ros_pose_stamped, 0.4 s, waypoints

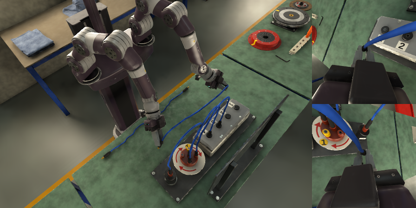R 531 -156 190, 57 -36 -73, 3 -89 46, 14. L 551 330 188, 45 51 -73, 24 -86 -45, 14. Base. Camera 875 -389 1066, -48 35 -81, 68 72 -9
right_pose: {position: {x: 0.5313, y: -0.1555, z: 0.1903}, orientation: {x: 0.927, y: 0.084, z: 0.289, w: 0.223}}
right_gripper: {position: 0.0142}
left_pose: {position: {x: 0.5511, y: 0.3300, z: 0.1878}, orientation: {x: -0.929, y: -0.058, z: -0.259, w: 0.260}}
left_gripper: {position: 0.0142}
base: {forward: 0.0000, left: 0.0000, turn_left: 0.000}

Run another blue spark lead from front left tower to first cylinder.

right_pose: {position: {x: 0.5659, y: -0.0721, z: 0.1913}, orientation: {x: 0.952, y: -0.028, z: 0.304, w: 0.037}}
right_gripper: {position: 0.0002}
left_pose: {position: {x: 0.5875, y: 0.3017, z: 0.1890}, orientation: {x: -0.935, y: -0.191, z: -0.287, w: 0.086}}
left_gripper: {position: 0.0002}
base: {forward: 0.0002, left: 0.0000, turn_left: 0.001}
